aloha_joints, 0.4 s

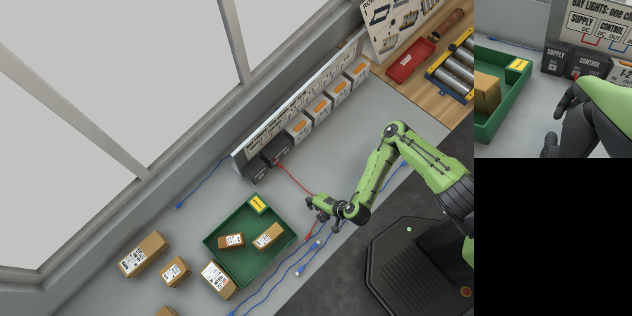R joints -28 51 125 -88 125, 338 -436 82, 35 -3 -94, 1 -100 3, 11, tips 17 28 106, 18 66 108, 7 44 74, -10 40 66. Torso joints 758. Base. Camera 569 -208 1621, -8 -35 -93, -80 58 -15
[-0.492, 0.884, 2.176, -1.541, 2.173, 0.12, 0.017, 0.028, 0.106, 0.018, 0.066, 0.108, 0.007, 0.044, 0.074, -0.010, 0.040, 0.066, 0.758, 0.000, 0.000, 0.000]

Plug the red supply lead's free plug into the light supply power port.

[-0.523, 0.902, 2.159, -1.283, 2.088, 0.12, 0.017, 0.028, 0.106, 0.018, 0.066, 0.108, 0.007, 0.044, 0.074, -0.010, 0.040, 0.066, 0.758, 0.000, 0.000, 0.000]
